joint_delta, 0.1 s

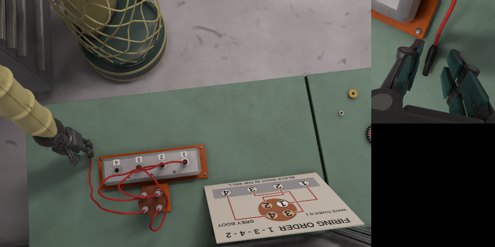R joints 151 39 -46 118 -142 7 -47, 414 -718 76, 17 -8 -98, -75 -66 -8, 37. Torso joints 708. Camera 779 -642 1175, -8 16 -98, 89 45 0

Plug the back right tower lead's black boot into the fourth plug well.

R495504504496501499500491
